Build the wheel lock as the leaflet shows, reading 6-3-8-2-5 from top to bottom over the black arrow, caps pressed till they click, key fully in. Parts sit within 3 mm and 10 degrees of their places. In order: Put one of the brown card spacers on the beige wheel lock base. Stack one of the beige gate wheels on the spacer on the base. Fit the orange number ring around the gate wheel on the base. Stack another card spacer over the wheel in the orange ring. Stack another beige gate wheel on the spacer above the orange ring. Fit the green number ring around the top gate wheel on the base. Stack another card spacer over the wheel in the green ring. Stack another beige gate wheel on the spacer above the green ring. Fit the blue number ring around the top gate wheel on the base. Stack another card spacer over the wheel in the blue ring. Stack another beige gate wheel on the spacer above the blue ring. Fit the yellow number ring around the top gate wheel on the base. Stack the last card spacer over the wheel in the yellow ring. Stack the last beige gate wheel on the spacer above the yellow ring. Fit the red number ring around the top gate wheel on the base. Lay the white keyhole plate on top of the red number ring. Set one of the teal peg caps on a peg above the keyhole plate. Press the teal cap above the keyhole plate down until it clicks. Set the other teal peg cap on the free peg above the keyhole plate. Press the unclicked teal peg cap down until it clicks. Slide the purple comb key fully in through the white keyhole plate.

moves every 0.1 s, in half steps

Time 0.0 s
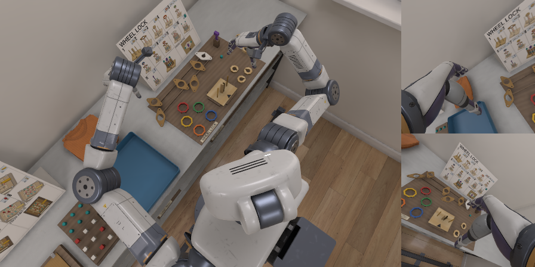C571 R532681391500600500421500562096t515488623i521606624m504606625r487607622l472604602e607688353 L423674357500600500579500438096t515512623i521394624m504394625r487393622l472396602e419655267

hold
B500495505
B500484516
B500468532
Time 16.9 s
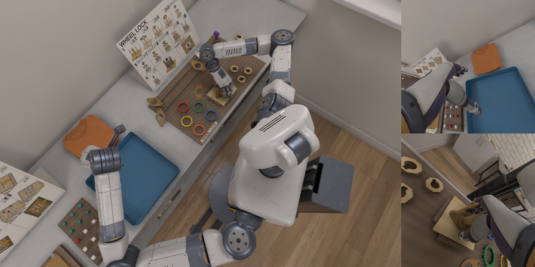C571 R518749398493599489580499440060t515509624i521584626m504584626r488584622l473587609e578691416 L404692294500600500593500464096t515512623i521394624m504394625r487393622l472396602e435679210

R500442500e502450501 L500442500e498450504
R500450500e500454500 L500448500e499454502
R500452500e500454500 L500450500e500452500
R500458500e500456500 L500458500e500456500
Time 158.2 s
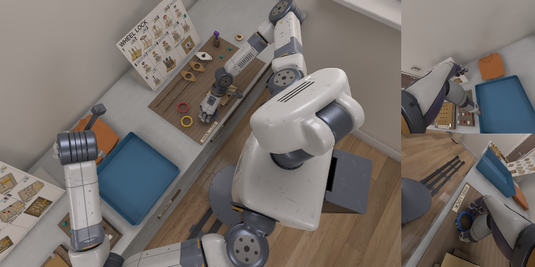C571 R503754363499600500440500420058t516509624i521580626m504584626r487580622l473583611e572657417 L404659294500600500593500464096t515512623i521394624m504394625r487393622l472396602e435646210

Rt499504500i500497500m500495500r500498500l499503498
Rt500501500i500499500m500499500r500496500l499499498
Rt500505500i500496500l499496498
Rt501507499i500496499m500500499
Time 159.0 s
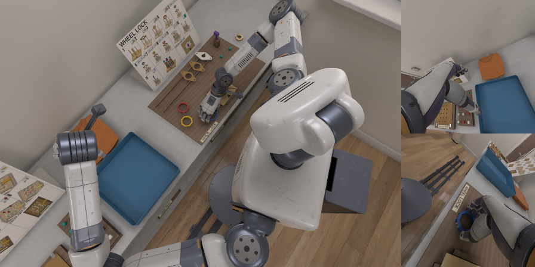C571 R503754363499600500440500420055t515511624i521580626m504581625r487575622l473577609e572657417 L404659294500600500593500464096t515512623i521394624m504394625r487393622l472396602e435646210

Rm500498500
hold
R500498500
R500480500
R501454503500496500500
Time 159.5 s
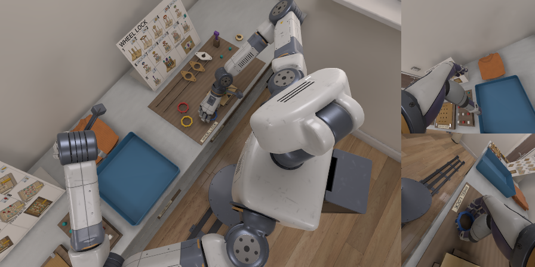C571 R503754363499600500440500420055t515511624i521580626m504581625r487575622l473577609e572657417 L404659294500600500593500464096t515512623i521394624m504394625r487393622l472396602e435646210

R506418516500482500500
R512392532501464498500
R521378551501440498500
R528378565500418500500
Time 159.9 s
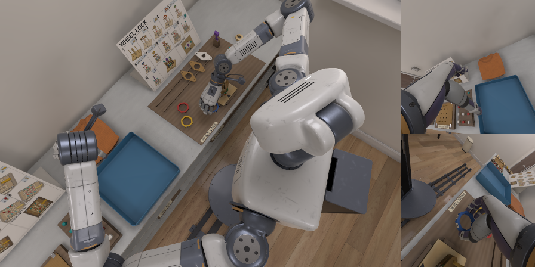C571 R505736368500600501457501410055t515511624i521580626m504581625r487575622l473577609e580650416 L404659294500600500593500464096t515512623i521394624m504394625r487393622l472396602e435646210

R533398578498398499500
R536426586499388497500
R537460589499386497500t502508500
R536486591499388497500
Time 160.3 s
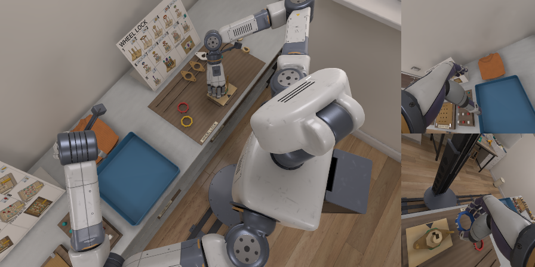C571 R512720383498600500524500403055t515511624i521580626m504581625r487575622l473577609e579648416 L404659294500600500593500464096t515512623i521394624m504394625r487393622l472396602e435646210

R532512580502400496500
R528532569502414496500e457508509
R521558547502438496500
R513576530501460498500
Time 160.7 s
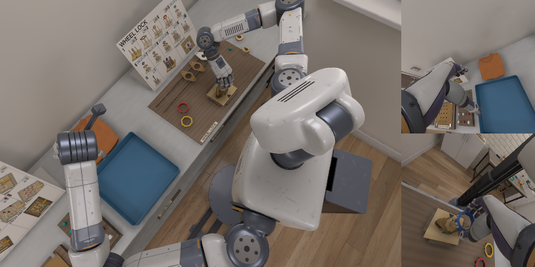C571 R517725396499600499572500430055t516511625i521580626m504581625r487575622l473577609e572650418 L404659294500600500593500464096t515512623i521394624m504394625r487393622l472396602e435646210

R507578514
R501564507
R499538502502498501500
hold
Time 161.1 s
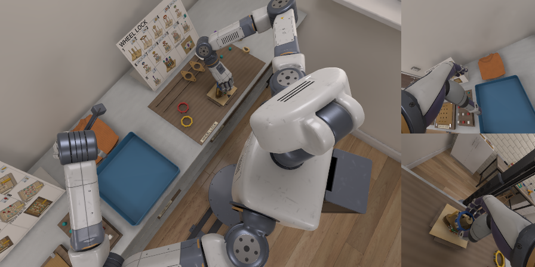C571 R518737398500600499577500436055t516511625i521580626m504581625r487575622l473577609e567653418 L404659294500600500593500464096t515512623i521394624m504394625r487393622l472396602e435646210

hold
Rt499508499
hold
R500500500
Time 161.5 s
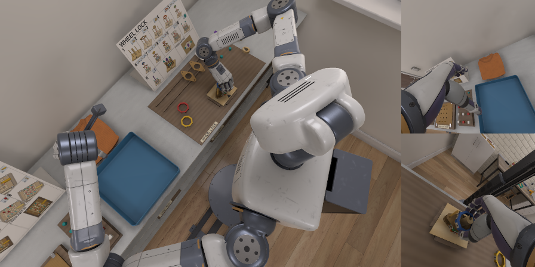C571 R518737398500600500577500437055t515511624i521580626m504581625r487575622l473577609e567653418 L404659294500600500593500464096t515512623i521394624m504394625r487393622l472396602e435646210

hold
hold
R501502498
R503504499
R503506499t502508500i499494499
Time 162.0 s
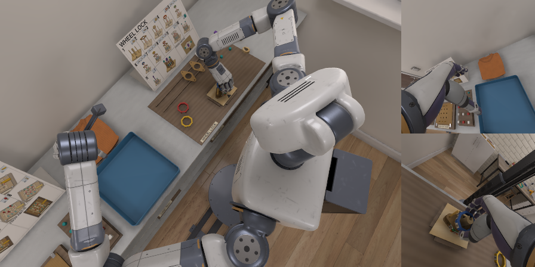C571 R518738398500600500577500437055t515511624i521580626m504581625r487575622l473577609e567653418 L404659294500600500593500464096t515512623i521394624m504394625r487393622l472396602e435646210

R501508498
R500510500
R500510500
R500510500
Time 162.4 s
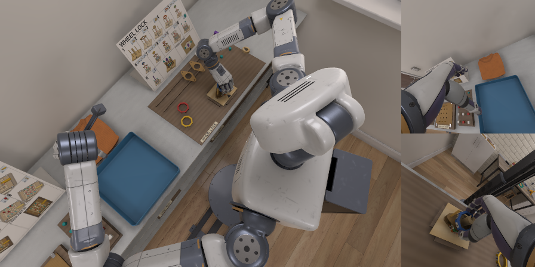C571 R518740398500600500577500437055t516511624i521580625m504581625r487575622l473577609e567654418 L404659294500600500593500464096t515512623i521394624m504394625r487393622l472396602e435646210

R500508500
R500508500
R500510500
R500512500t499508500
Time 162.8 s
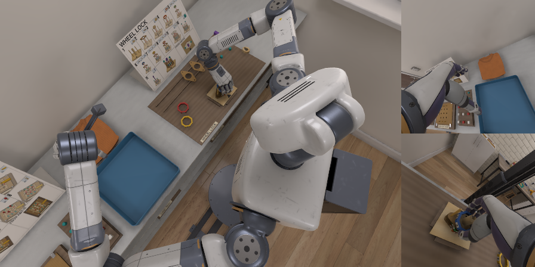C571 R518741398500600500577500437055t516511624i521580625m504581625r487575622l473577609e566655418 L404659294500600500593500464096t515512623i521394624m504394625r487393622l472396602e435646210

R500512500
R500508500
R500506500
hold
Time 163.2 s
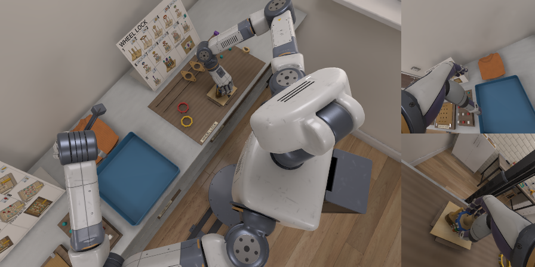C571 R518743398500600500577500437055t515511625i521580625m504581625r487575622l473577609e566655418 L404659294500600500593500464096t515512623i521394624m504394625r487393622l472396602e435646210

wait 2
Rt501506500i500496500m500499500
Rt500502500i500499500
Rt500499500i500501500m500501500r500501500l500501500
Rt500497500i500503500m500503500r500504500l500504500
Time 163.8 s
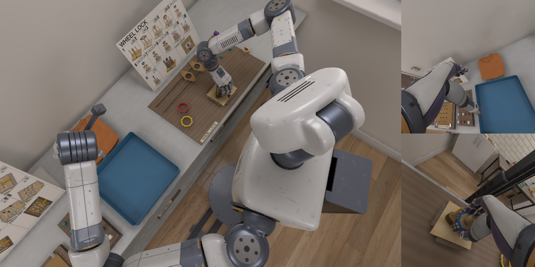C571 R518743398500600500577500437056t515510625i521581625m504581625r487575622l473577609e566655418 L404659294500600500593500464096t515512623i521394624m504394625r487393622l472396602e435646210

Rt500495500i500505500m500505500r500506500l500506500
hold
Rt500498500i500503500m500503500r500509500l500508500
Ri500502500
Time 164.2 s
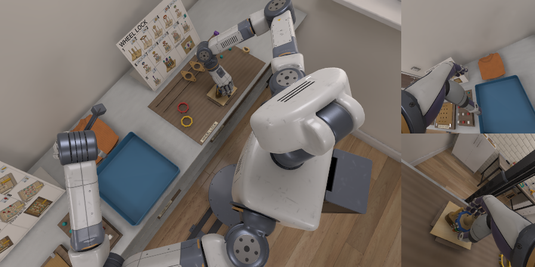C571 R518743398500600500577500437065t515506625i521585625m504586625r487582622l472584609e566655418 L404659294500600500593500464096t515512623i521394624m504394625r487393622l472396602e435646210

Rt500501500
R500498500l500502500
R500494500l500501500
R500476500
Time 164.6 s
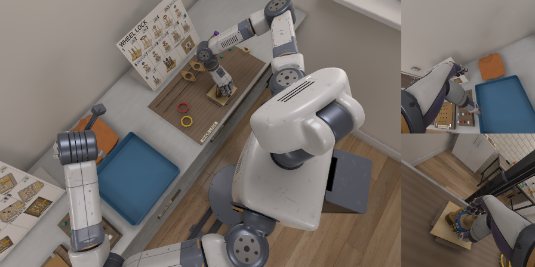C571 R518743398500600500577500437065t515507625i521587625m504587625r487587622l472590609e566655418 L404659294500600500593500464096t515512623i521394624m504394625r487393622l472396602e435646210

R500452500
R494420504500506500500
R483398510499516502500
R459396523497540501500
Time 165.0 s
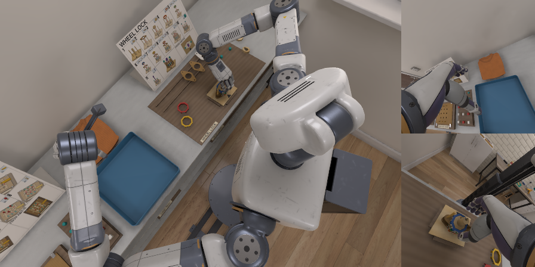C571 R517730399499600500575501434065t515507625i521587625m504587625r487587622l472589609e570652418 L404659294500600500593500464096t515512623i521394624m504394625r487393622l472396602e435646210

R435414537497566501500
R409460551497592503500
R390508560496608505500e470502504
R381558565498618505500
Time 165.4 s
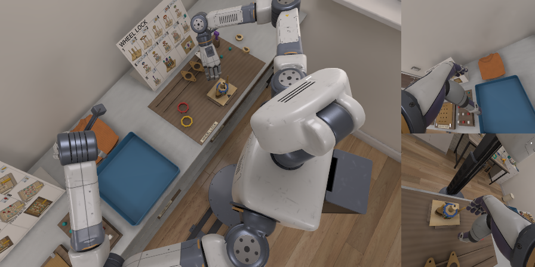C571 R502720407497600499532500405065t515507625i521587625m504587625r487587622l472589609e568651418 L404659294500600500593500464096t515512623i521394624m504394625r487393622l472396602e435646210

R378588566499620506500
R389608562499612506500
R400610556501600507500
R424594543502578505500
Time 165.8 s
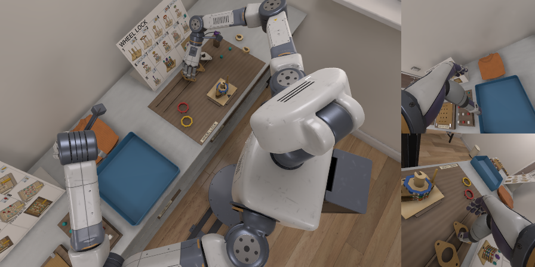C571 R481738418495600501461499408065t515507625i521587625m504587625r487587622l472589609e559657418 L404659294500600500593500464096t515512623i521394624m504394625r487393622l472396602e435646210

R448570529503554503500
R471540516503530503500
hold
hold
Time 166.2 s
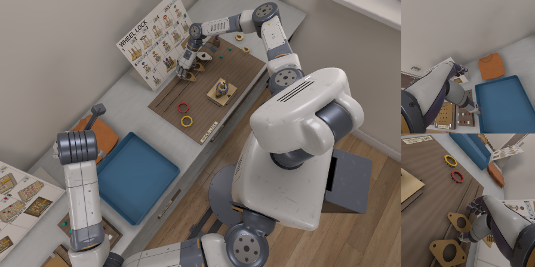C571 R474747423494600503439499421065t515507625i521587625m504587625r487587622l472589609e555661417 L404659294500600500593500464096t515512623i521394624m504394625r487393622l472396602e435646210

hold
hold
hold
hold
R501506498i500499500m500499500r500498500l500497500
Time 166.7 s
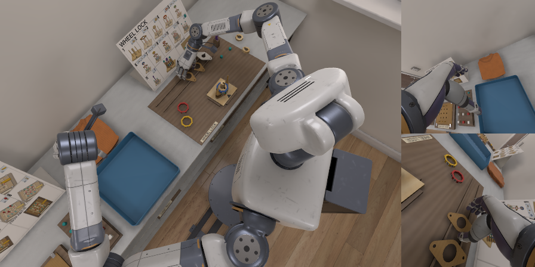C571 R474747422493600504439499421065t515507625i521587625m504587625r487587622l472589609e556661417 L404659294500600500593500464096t515512623i521394624m504394625r487393622l472396602e435646210

R501512498t500505500i500497500m500498500
R500520500t501500500i500499500m500499500
R497524501t500505500i500497500m500498500
R497526501t500500499i500499500m500499500
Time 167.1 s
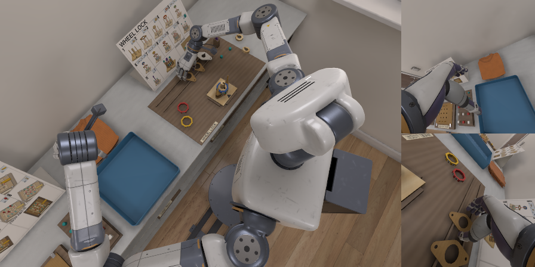C571 R474750422493600504439499421061t515509625i521585625m504585625r487585622l472586609e555663417 L404659294500600500593500464096t515512623i521394624m504394625r487393622l472396602e435646210

R497528501502500501500t500505500i500497500m500498500
R500522500t500499500i500501500m500499500e489506500
R500516500i500501500e489502500
R499508502
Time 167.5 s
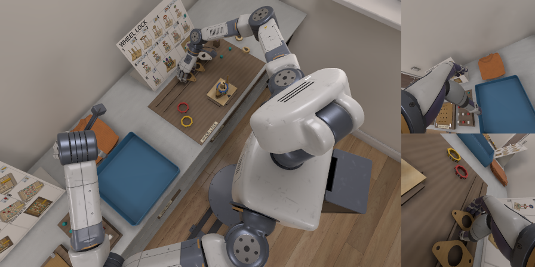C571 R473754422493600504439499421059t515511625i521584625m504584625r487585622l472586609e553664417 L404659294500600500593500464096t515512623i521394624m504394625r487393622l472396602e435646210

hold
hold
hold
Rt500504500i500495500m500495500r500495500l500495500
hold
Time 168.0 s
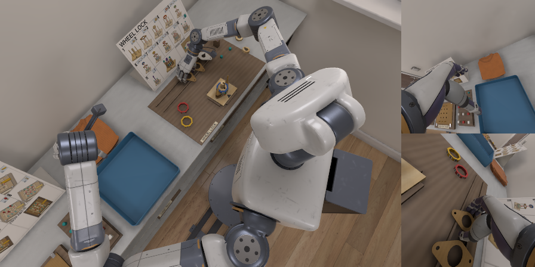C571 R473755422493600504439499421058t515510625i521583625m504583625r488585622l472585609e552664416 L404659294500600500593500464096t515512623i521394624m504394625r487393622l472396602e435646210

Rt500504500i500495500m500495500r500495500l500495500
Rt500504500i500496500m500496500r500495500l500497500
R502502501t500500499i500499500m500499500r500493500l500495500
Rt500505500i500498500r500493500
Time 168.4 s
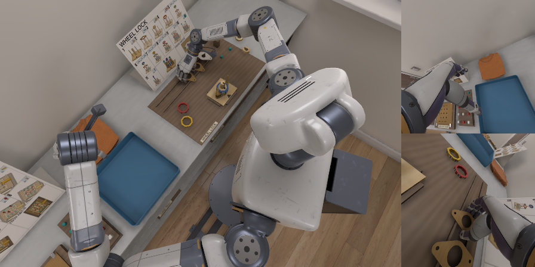C571 R473755422493600504439499421051t515513625i521578626m504578626r487579622l472579609e552664416 L404659294500600500593500464096t515512623i521394624m504394625r487393622l472396602e435646210

Rt500508499i500497499m500499499r500496500
Rm500498499r500499500
Rt500508499i500495499m500496499r500498500l500498500
hold
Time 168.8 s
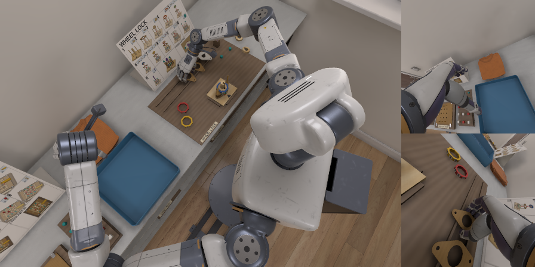C571 R473755422493600504439499421049t515515624i521578625m504579625r487576622l472575609e553664416 L404659294500600500593500464096t515512623i521394624m504394625r487393622l472396602e435646210

hold
R502482501i500495500
R504460500500496500500
R517424492500482500500t501507500r500497500
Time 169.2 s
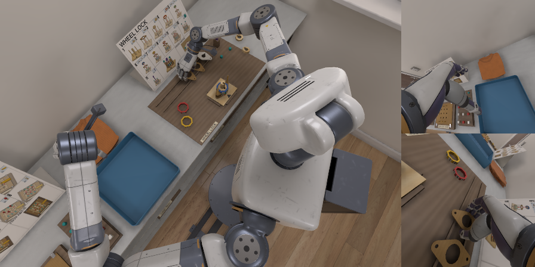C571 R474750423493600504441499420049t515515624i521578625m504579625r487574622l472575609e554663417 L404659294500600500593500464096t515512623i521394624m504394625r487393622l472396602e435646210

R536402479498462499500
R560390468500440500500
R580398457500420500500
R597424449500402500500
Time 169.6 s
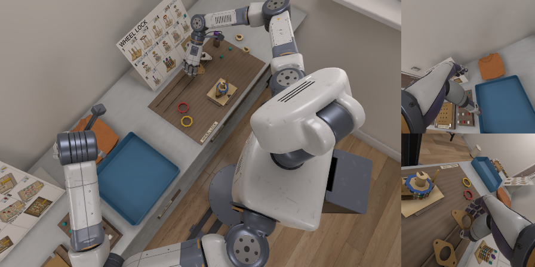C571 R486731416491600502477500403049t516514625i521578625m504578625r487572622l472575609e563655418 L404659294500600500593500464096t515512623i521394624m504394625r487393622l472396602e435646210

R606454444499392497500e526478501
R609482442499388497500e524480500
R607494443499390497500
R601500446499398497500
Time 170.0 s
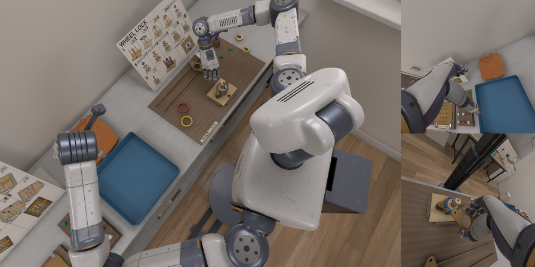C571 R505727405492600496546500411049t516514625i521578625m504578625r487572622l472575609e568651418 L404659294500600500593500464096t515512623i521394624m504394625r487393622l472396602e435646210

R587500453499410497500
R569506463499430497500
R546510477498454499500
R524510486498476499500
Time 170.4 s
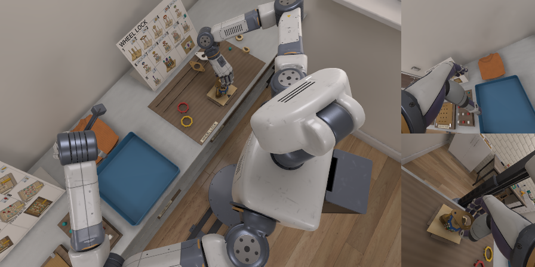C571 R517728399494600493578500437049t516514625i521578625m504578625r487572622l472575609e572651418 L404659294500600500593500464096t515512623i521394624m504394625r487393622l472396602e435646210

hold
R501502498499498497500
hold
hold
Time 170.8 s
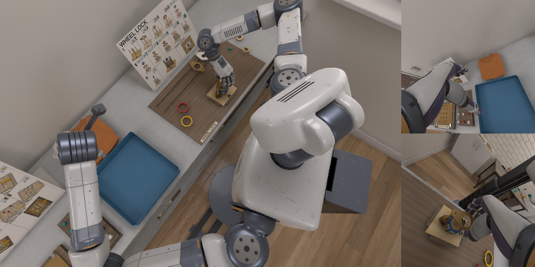C571 R518729398496600492579499439049t516514625i521578625m504578625r487572622l472575609e572651418 L404659294500600500593500464096t515512623i521394624m504394625r487393622l472396602e435646210

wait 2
R500502500499498502500t499507499i499496500
R502502501501498503500
R502504501501498503500
R503504499501498503500
